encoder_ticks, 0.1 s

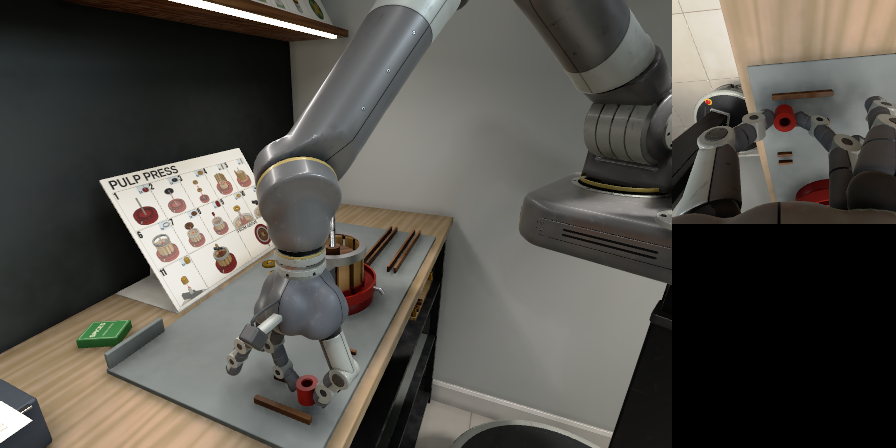R joints -68 45 5 95 -18 46 48, 237 556 51, 0 0 -100, 96 29 0, 25, tips 0 -24 175, 30 109 168, 0 24 177, -30 109 169. Torso joints 797. Base. Camera -89 778 429, 71 -61 -35, -65 -76 -2
1271,2565,2108,3133,1847,2568,2590,25,0,-24,175,30,109,168,0,24,177,-30,109,169,797,0,0,2048

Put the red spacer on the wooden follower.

1289,2506,2112,3153,1842,2614,2560,10,0,-16,172,30,102,173,0,11,173,-30,101,174,798,0,0,2048
